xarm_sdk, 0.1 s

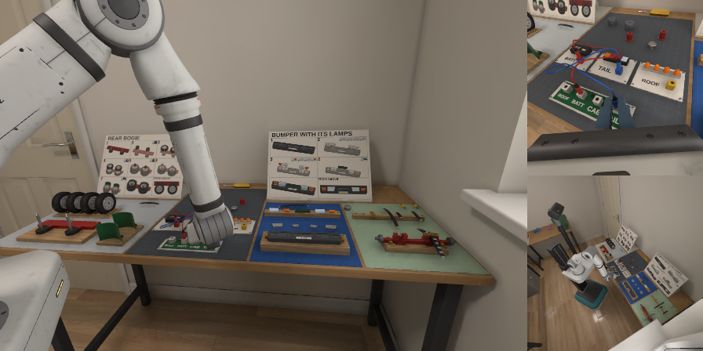R 490 211 46, 11 81 -58, 99 -13 0, 9. Base. Camera 366 -408 425, 42 85 -32, 89 -46 -4
arm.set_servo_cartesian([490.3, 210.9, 46.0, -179.8, -54.3, 82.3])
arm.set_gripper_position(70)
base.move(0.0, 0.0, 0.0)

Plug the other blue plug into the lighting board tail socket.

arm.set_servo_cartesian([490.4, 210.9, 38.8, -179.8, -54.3, 82.3])
arm.set_gripper_position(0)
